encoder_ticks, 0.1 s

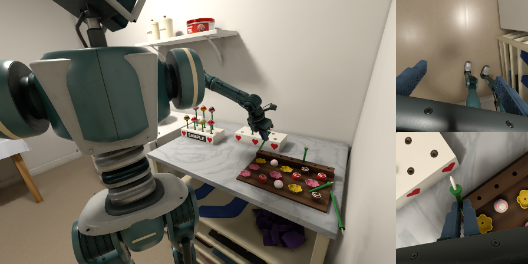R joints 89 21 118 121 -46 -58 -75, 126 -617 119, 5 -43 -90, -100 -10 -1, 7. L joints 83 58 -74 97 -93 100 -142, 473 317 269, 0 0 -100, 0 -100 0, 110. Torso joints 489. Base. Camera -513 -33 508, 87 -32 -38, -38 -92 -8
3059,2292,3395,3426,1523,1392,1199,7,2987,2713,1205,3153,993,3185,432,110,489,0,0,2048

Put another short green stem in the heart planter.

3001,2299,3388,3406,1615,1291,1055,0,2987,2713,1205,3153,993,3185,432,110,489,0,0,2048
